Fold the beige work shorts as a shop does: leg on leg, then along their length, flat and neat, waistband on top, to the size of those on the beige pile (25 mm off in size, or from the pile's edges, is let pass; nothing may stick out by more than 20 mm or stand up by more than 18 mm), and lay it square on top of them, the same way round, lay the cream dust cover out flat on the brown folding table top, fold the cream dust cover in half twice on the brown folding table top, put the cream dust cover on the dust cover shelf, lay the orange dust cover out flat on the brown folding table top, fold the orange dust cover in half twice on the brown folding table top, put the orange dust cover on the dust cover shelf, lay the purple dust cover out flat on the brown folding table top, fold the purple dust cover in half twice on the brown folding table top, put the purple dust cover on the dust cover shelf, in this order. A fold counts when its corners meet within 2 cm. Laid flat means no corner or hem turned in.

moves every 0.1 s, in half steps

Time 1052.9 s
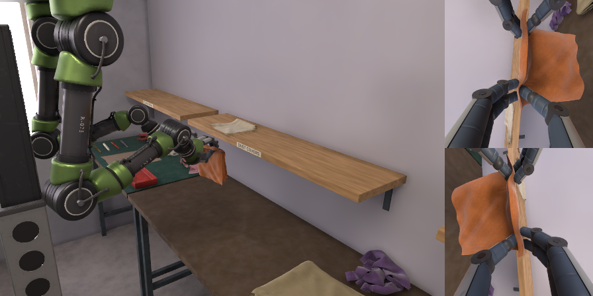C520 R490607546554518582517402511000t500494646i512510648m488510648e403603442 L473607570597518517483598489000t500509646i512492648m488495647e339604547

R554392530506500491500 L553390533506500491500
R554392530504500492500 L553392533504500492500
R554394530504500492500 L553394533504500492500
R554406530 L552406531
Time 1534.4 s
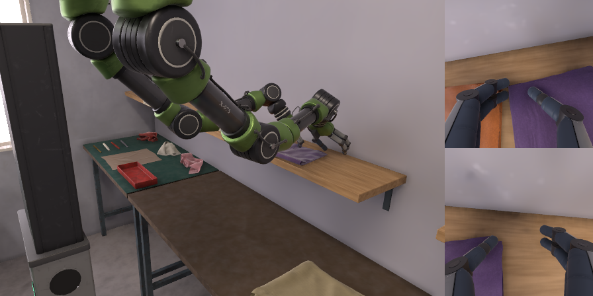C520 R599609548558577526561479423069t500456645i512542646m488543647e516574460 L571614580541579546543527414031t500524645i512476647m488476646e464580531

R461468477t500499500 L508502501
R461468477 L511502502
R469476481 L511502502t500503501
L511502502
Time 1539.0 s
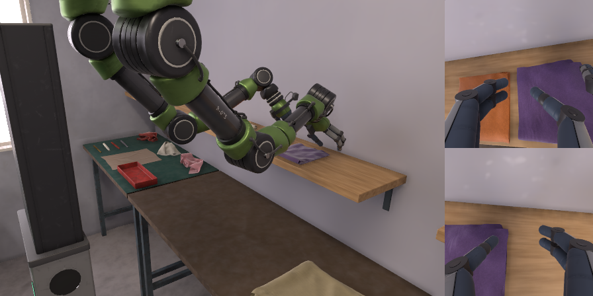C520 R594605545556578528562484423062t500460645i512538646m488539647e513579456 L563599574542580542544523413038t500529646i512473647m488473647e460584529

R514494475528500529500t500508500i500494500m500493500 L483498532463498483500m500496500
R514494475530498528500t500507499i500495499m500495499 L483498535462498481500
R514496475531498529500t500503500i500497500m500497500 L483498535460498482500
R514496472530500528500t500506499i500495499m500495499 L483500535460498482500
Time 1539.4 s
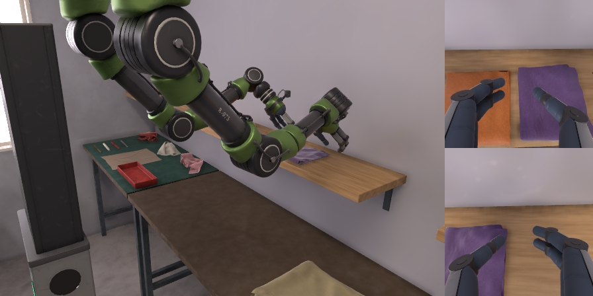C520 R596604542544580541563505422044t500470645i512530646m488530646e517580451 L561599579550583526546500411045t500531646i512469647m488469647e457584535

R514496472531500529500t500514496i500488498m500488497 L483498535460498482500
R513496473530500528500t500502500i500498500m500498500 L483500535462498481500
R513498473531500529500t500496501i500502501m500502501 L483498535462498481500
R512500476530498530500 L484498529462498481500
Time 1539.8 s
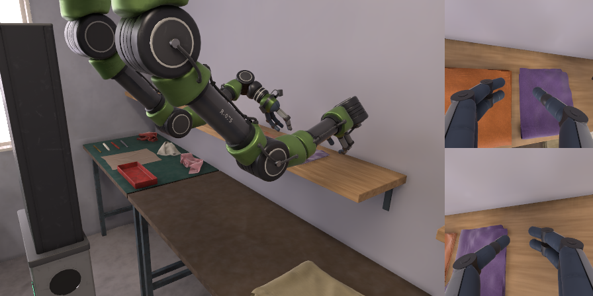C520 R598604538531578554560527425034t500475644i512525646m488526646e520580446 L558599584557581509546477414045t500531646i512469647m488469647e454583541

R509502479531498529500t500496501 L486500525463496480500
R509502481531496529500 L488502521464496481500
R508504480531498529500 L488502521466496480500
R508502480531498529500 L489502518466498480500
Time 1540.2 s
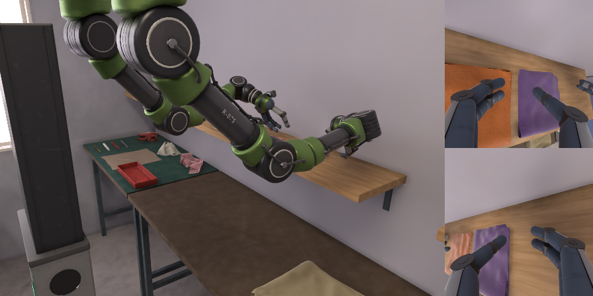C520 R600604536518572567555549432040t500471645i512528646m488528646e524579443 L557600588565576494544456422045t500531646i512469647m488469647e451582546

R509504479531498529500 L489502518466498480500
R508504480531496529500 L490502517464498481500
R508506480531496529500 L490502520464496481500
R507506483531498529500 L491502519466496480500
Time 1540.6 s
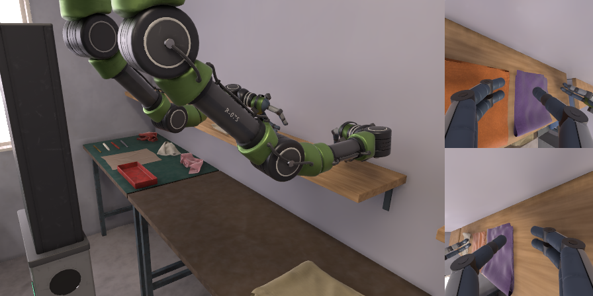C520 R601605533506562578547567443040t500471645i512528646m488528646e528576440 L556600591573566481539437433045t500531646i512469647m488469647e449581549

R508506480531498529500 L490502520466496480500
R506506481531498529500 L490502517466496480500
R506504481530498528500 L489502515467496482500
R504500485522500521500 L493502510476498488500
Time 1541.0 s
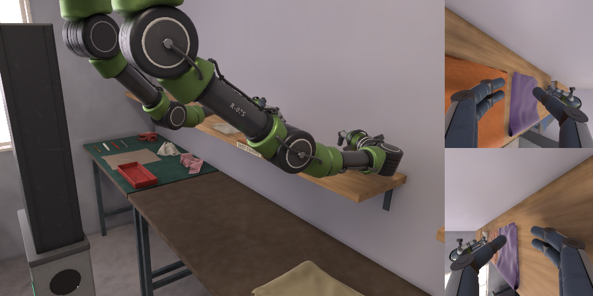C520 R602606531496548588535583456040t500471645i512528646m488528646e534570440 L555601594579554472534422447045t500531646i512469647m488469647e448579552

hold
R495496494505500504500 L497498500495500496500
L496498498
hold
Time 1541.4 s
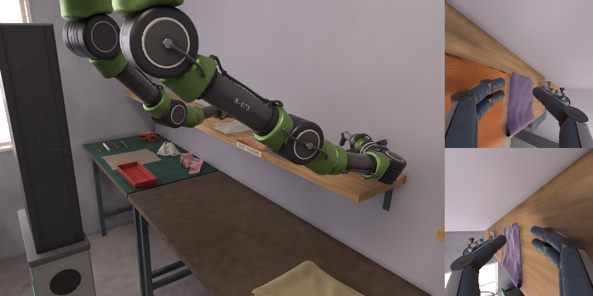C520 R603606530494543590531587461040t500471645i512528646m488528646e537566440 L555601595581549469531418452045t500531646i512469647m488469647e448578554

hold
R495496496
hold
R495492496498502497500 L495492496503498500500
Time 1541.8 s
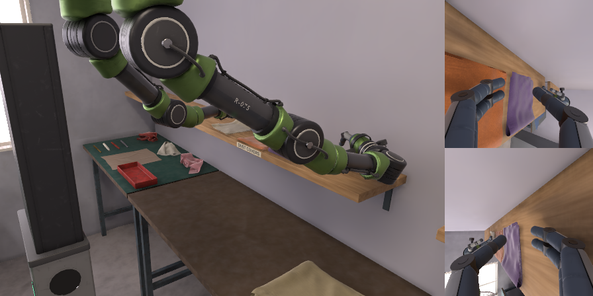C520 R603606530494543590531587461040t500471645i512528646m488528646e537566440 L555601595581549469531418452045t500531646i512469647m488469647e448578554

R490480490494504492500 L488484497510498503500
R484470485489506488500 L479476495514496505500
R479460478485508483500 L474468494519494506500
R477454475482512479500 L468462493523494508500
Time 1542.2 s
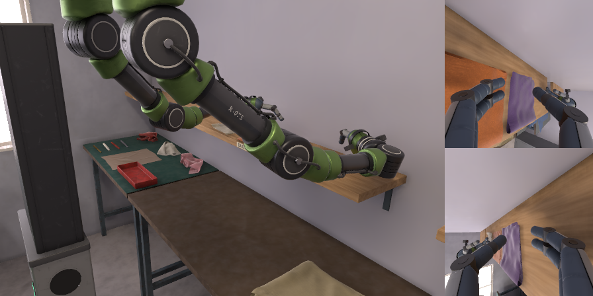C520 R602603528498548588535583456040t500471645i512528646m488528646e530576437 L553598595581553473534422447045t500531646i512469647m488469647e446581551

R476450473482512476500 L468458493526492508500
R477448475481512474500 L466458495526492508500
R482458479486510481500 L474466494520494508500
L482480496512496503500
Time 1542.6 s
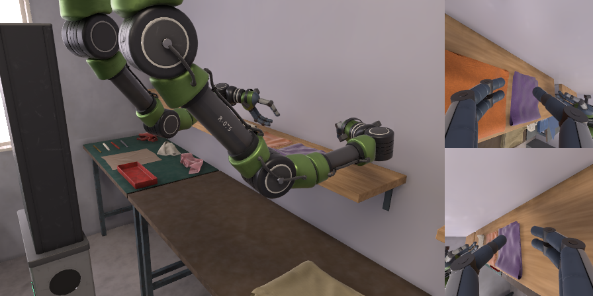C520 R599596525511556582542573445040t500471645i512528646m488528646e521585434 L548592594579559484539431439045t500531646i512469647m488469647e443586547

hold
R498494497 L496496498
hold
hold
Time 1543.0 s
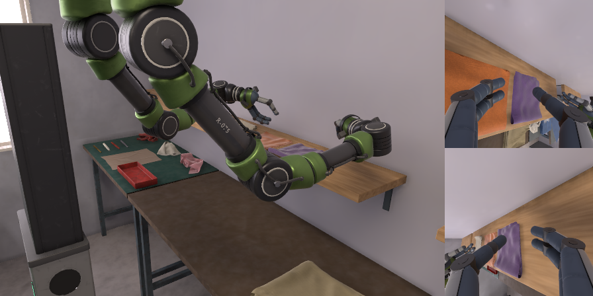C520 R599595524513557581542571444040t500471645i512528646m488528646e520586433 L547591594579560486540433438045t500531646i512469647m488469647e442586547

hold
hold
hold
R495498496
hold
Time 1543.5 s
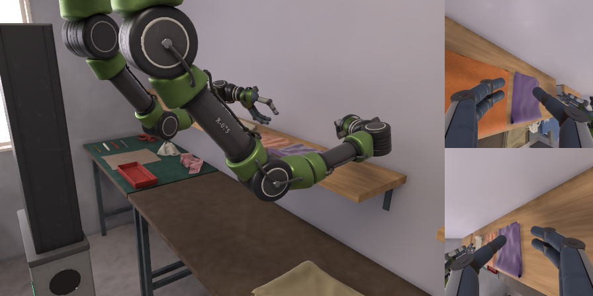C520 R598595524513557581542571444040t500471645i512528646m488528646e520586433 L547591594579560486540433438045t500531646i512469647m488469647e442587547

hold
hold
R475492476492504489500t500498500i500502500m500502500 L472496488512496503500t500501500m500499500
R453486452485510476500t500490500i500511500m500510500 L446492480525494504500t500510500i500491500m500491500
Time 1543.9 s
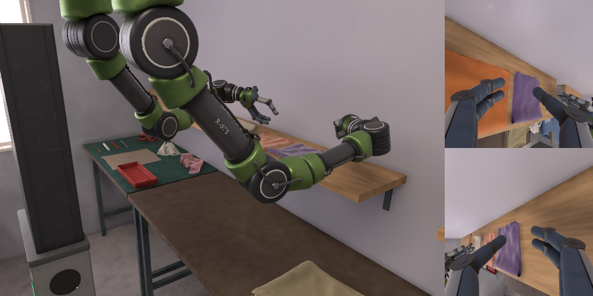C520 R597595522515558580543569442042t500470645i512529646m488529647e519587433 L546591594578561488541435436046t500532646i512469647m488469647e441587546

R433480432479514468500t500481500i500519500m500519500 L422492470534490505500t500518500i500483500m500483500
R423478425479516464500t500476500i500525500m500525500 L411488466538490505500t500524500i500476500m500476500
R421478422479514464500t500475500i500525500m500526500 L410488464538488505500t500525499i500473499m500473499
R424482422477514465500t500473500i500527500m500527500 L411490466538490505500t500526499i500472499m500472499
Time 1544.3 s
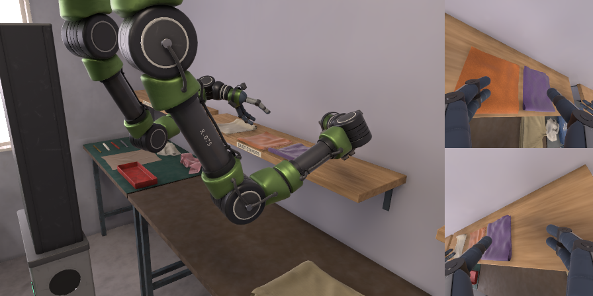C520 R586592511533562571550552431098t500442646i512557647m488557647e505596427 L532590589577563506547450427102t500560646i512441647m488441647e433595537

R428484424477514465500i500520500m500520500 L413492469536490506500t500516500i500481499m500482499
R429486426477514465500i500513499m500512499 L414494471536490506500t500509500i500490499m500490499
R433496435480512465500t500495499 L422504468538490505500t500504500m500497500
R439506443483508466500t500497500 L428512466538494505500i500499500
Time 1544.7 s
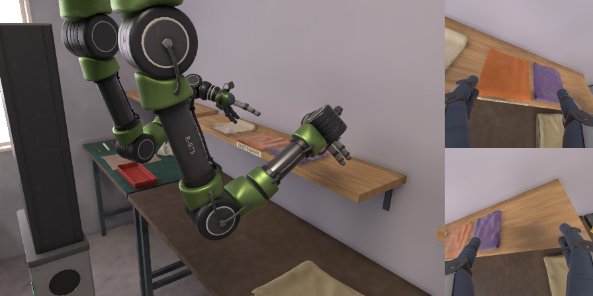C520 R576591500550562560553533422126t500426645i512574647m488573647e490602420 L519590585575563523552467421126t500574646i512426646m488426646e424601526

R442516451483506466500m500501500 L434520464537496503500
R447522454484504467500 L438522466537496503500
R447524457484504467500 L441526466537496503500
R448524459484502467500 L442528468538496502500
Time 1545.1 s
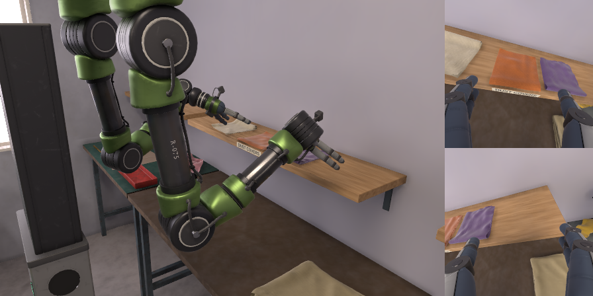C520 R568594493562557554555516418126t500424646i512574646m488574647e477605415 L510593581573558537554484418126t500575646i512426646m488426647e415605515

R448524459484502467500 L442528468538498502500
R451522459484504467500 L445526468536498501500
R463516470490502475500 L458518476526498501500
R477508482
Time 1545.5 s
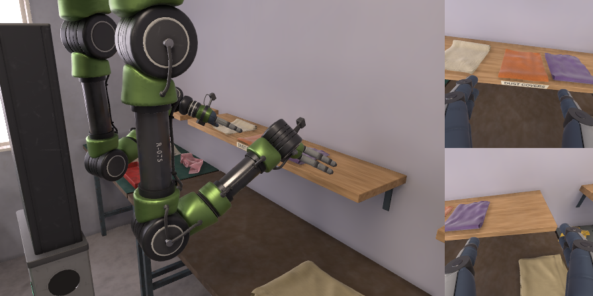C520 R561597487571551549556501417126t500425646i512574646m488574647e463606408 L502597576572551547555499417126t500575646i512426646m488426647e406606503

hold
hold
hold
hold
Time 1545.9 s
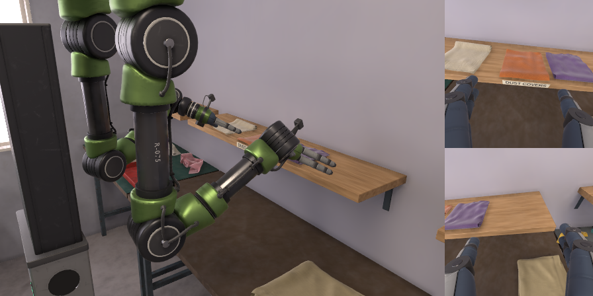C520 R561597487572550548556500417126t500425646i512574646m488574647e462606407 L501597576572550548555500417126t500575646i512426646m488426647e405606501

hold
hold
L495498496
L496500498
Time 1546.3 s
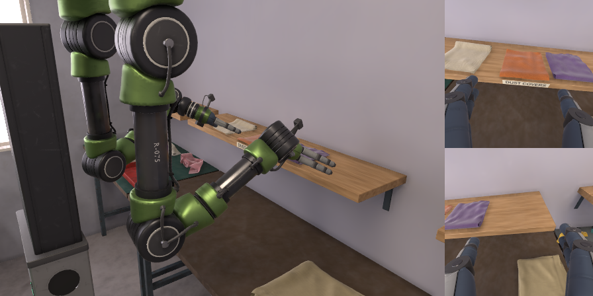C520 R560597486572550548556500417126t500425646i512574646m488574647e461606407 L501597576572550548555500417126t500575646i512426646m488426647e405606501

R499500498
hold
hold
hold
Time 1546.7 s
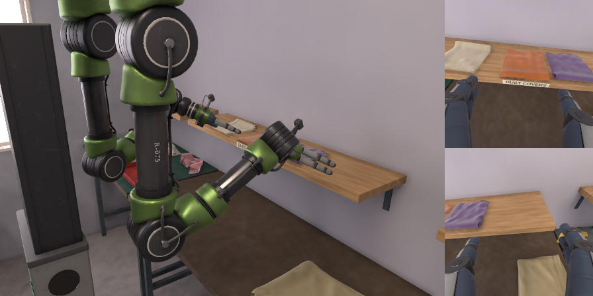C520 R560597487572550548556500417126t500425646i512574646m488574647e461606407 L501597576572550548555500417126t500575646i512426646m488426647e405606501

hold
hold
hold
hold
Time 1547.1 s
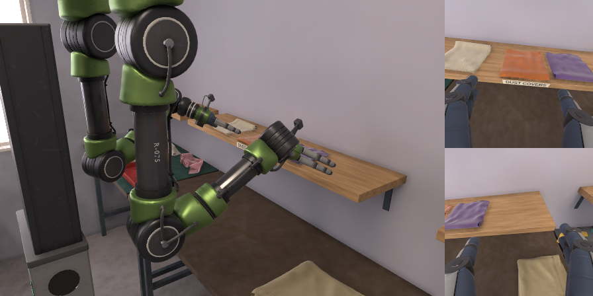C520 R560597486572550548556500417126t500425646i512574646m488574647e461606407 L501597576572550548555500417126t500575646i512426646m488426647e405606501

hold
hold
hold
hold
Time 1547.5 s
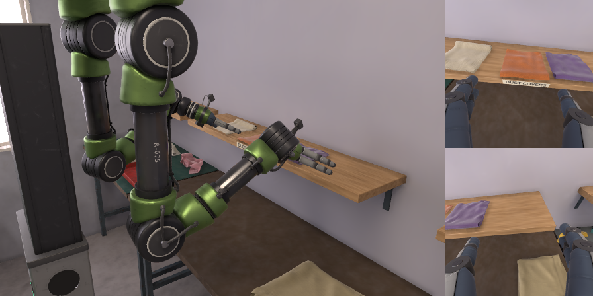C520 R560597486572550548556500417126t500425646i512574646m488574647e461606407 L501597576572550548555500417126t500575646i512426646m488426647e405606501

done
